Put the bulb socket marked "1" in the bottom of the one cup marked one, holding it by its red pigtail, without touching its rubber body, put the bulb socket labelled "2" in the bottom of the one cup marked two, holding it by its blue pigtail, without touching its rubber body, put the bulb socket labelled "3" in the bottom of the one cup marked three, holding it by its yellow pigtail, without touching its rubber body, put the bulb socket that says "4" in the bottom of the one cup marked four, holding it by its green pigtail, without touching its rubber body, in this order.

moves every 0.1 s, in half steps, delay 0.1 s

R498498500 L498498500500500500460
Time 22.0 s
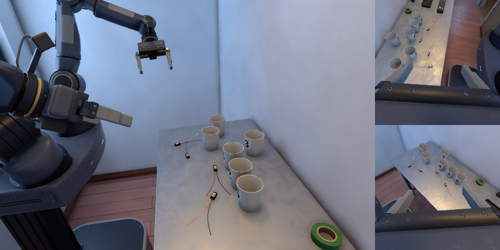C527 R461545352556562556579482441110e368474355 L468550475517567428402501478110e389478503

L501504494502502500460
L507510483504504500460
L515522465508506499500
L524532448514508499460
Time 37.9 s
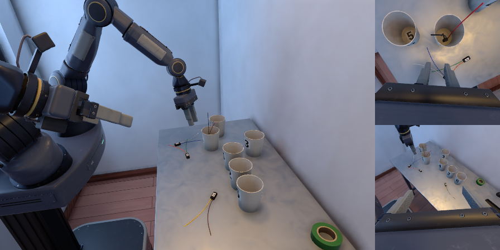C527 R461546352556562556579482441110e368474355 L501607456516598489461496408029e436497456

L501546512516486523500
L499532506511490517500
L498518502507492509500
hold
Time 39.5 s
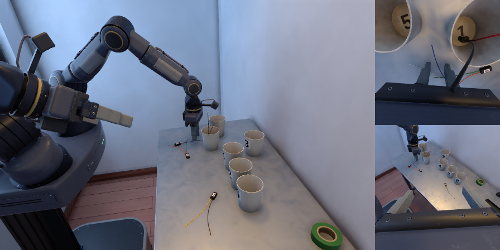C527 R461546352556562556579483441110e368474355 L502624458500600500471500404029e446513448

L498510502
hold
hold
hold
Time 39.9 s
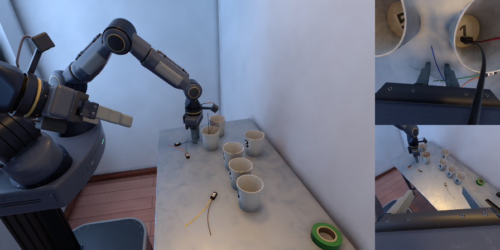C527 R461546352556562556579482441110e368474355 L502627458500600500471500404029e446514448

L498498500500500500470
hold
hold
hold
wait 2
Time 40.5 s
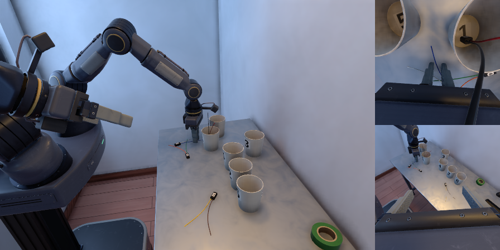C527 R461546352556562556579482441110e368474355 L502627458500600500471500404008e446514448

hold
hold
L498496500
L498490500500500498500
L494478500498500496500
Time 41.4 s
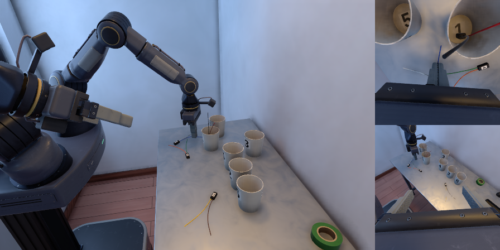C527 R461546352556562556579483441110e368474355 L500619457504600499471500404001e442507448

L483416483495502484500
L486420473495502482500
L491424459493502483500
L500432448493502483500
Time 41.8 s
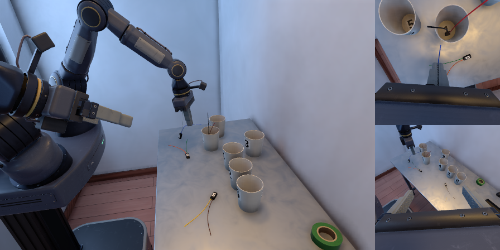C527 R461546352556562556579483441110e368474355 L497601452517598494469500405001e426490450

L507440435494502480500
L514448423494500480500
L517456418493502483500
L527462415493502483500e477502460
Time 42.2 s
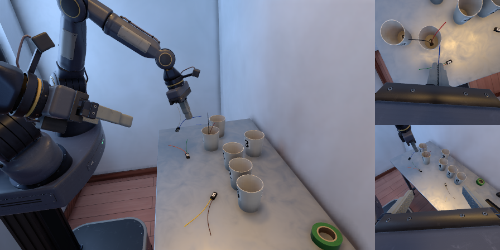C527 R461546352556562556579482441110e368474355 L498590439529595490468500405001e419486447

L533468419495502482500e486510455
L541474418494502480500e494516456
L550478422492502481500e502526452
L558484427492502481500e510534453
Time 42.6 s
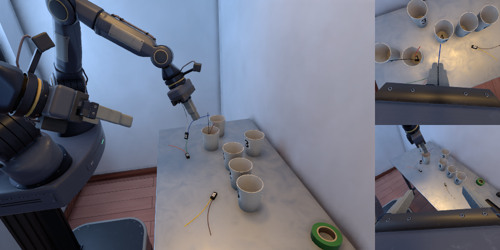C527 R461546352556562556579482441110e368474355 L507582419543589484466500406001e416490435

L562486427492502481500
L564488430492502481500
L564488430492502481500
L562490431494502480500e523550458
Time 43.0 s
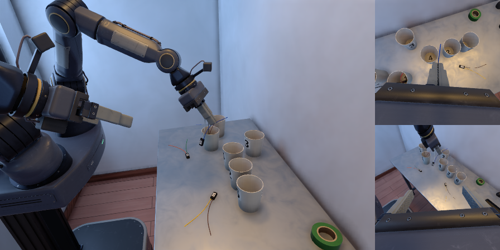C527 R461546352556562556579483441110e368474355 L519580405553582480465499406001e419496429

L562490431492502481500e522556456
L555490439495502482500
L546490450495502486500
L535492463495502488500
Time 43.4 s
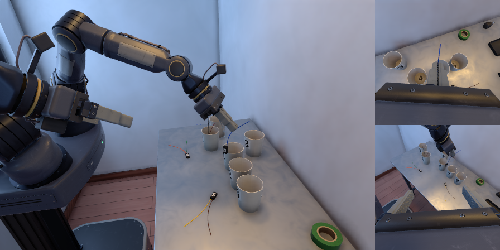C527 R461546352556562556579482441110e368474355 L533578390563574476464500407001e424507420

L522494478
L513496487498500494500
L504496496
L498498500
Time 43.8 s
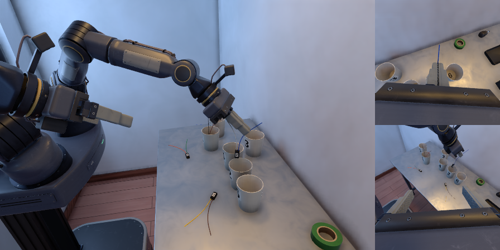C527 R461546352556562556579482441110e368474355 L539577384567570474463500407001e427513418

hold
hold
hold
hold
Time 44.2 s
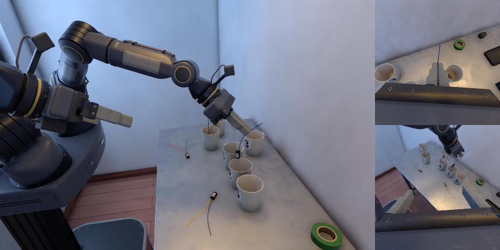C527 R461546352556562556579483441110e368474355 L539577384567569474463500407001e427513418

L498498504
hold
hold
hold
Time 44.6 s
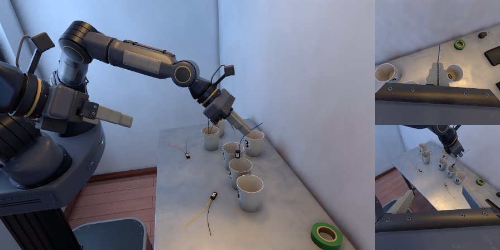C527 R461546352556562556579483441110e368474355 L539577384567569474463500407001e427513418

hold
hold
hold
L498498502
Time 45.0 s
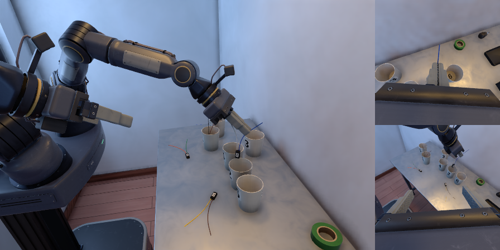C527 R461546352556562556579483441110e368474355 L539577384567569474464500407001e427513418

hold
hold
hold
hold
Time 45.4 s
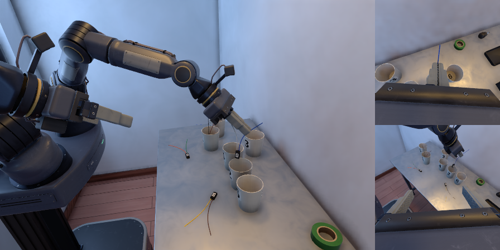C527 R461546352556562556579483441110e368474355 L539577384567569474463500407001e427513418

hold
hold
hold
hold
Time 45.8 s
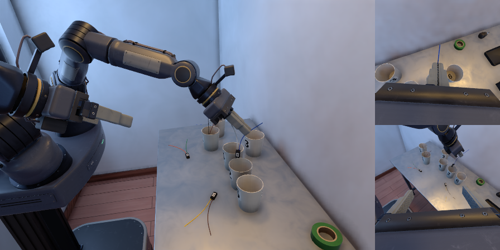C527 R461546352556562556579483441110e368474355 L539577384567569474463500407001e427513418

hold
hold
hold
hold
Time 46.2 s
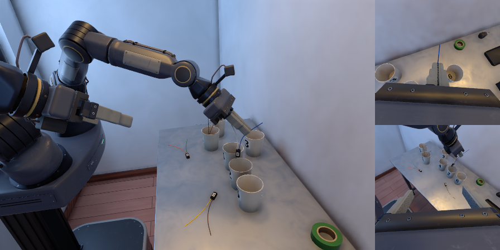C527 R461546352556562556579483441110e368474355 L539577384567569474463500407001e427513418

hold
hold
hold
hold
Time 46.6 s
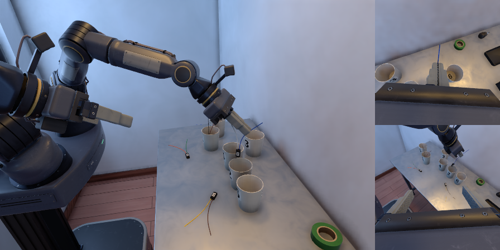C527 R461546352556562556579483441110e368474355 L539577384567569474463500407001e427513418

hold
hold
hold
hold
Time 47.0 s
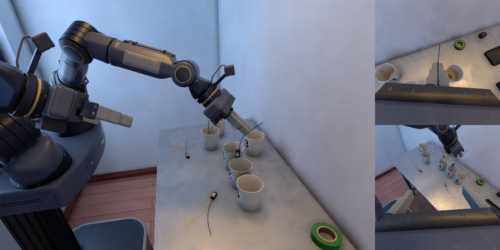C527 R461546352556562556579483441110e368474355 L539577384567569474463500407001e427513418

hold
hold
hold
hold
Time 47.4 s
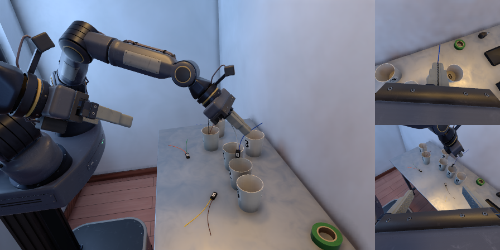C527 R461546352556562556579483441110e368474355 L539577384567569474463500407001e427513418

hold
hold
hold
hold
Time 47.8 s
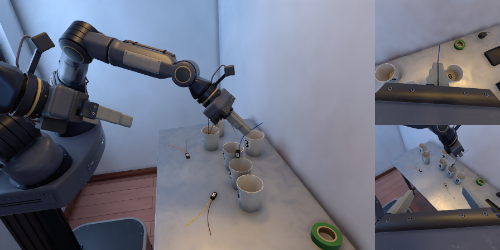C527 R461546352556562556579483441110e368474355 L539577384567569474463500407001e427513418

hold
hold
L500504500
L504516500
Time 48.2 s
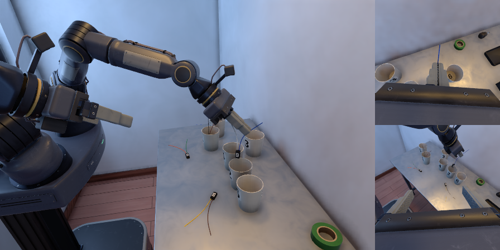C527 R461546352556562556579483441110e368474355 L539577384567569474463500407001e427513418

L506534500
L504548500
L498558500
L494562502
